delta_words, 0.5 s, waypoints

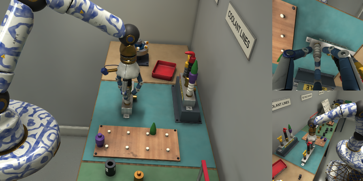R -5 668 862, 1 100 0, 24 0 97, 33, tips 0 -25 145, 20 12 145, -21 12 145. Base. Camera 760, 3 61 80, 100 -4 0

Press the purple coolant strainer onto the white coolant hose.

R left 2 up 21 near 6 tipaway 0 open 23t500490501i510506501m490506501 B500500500
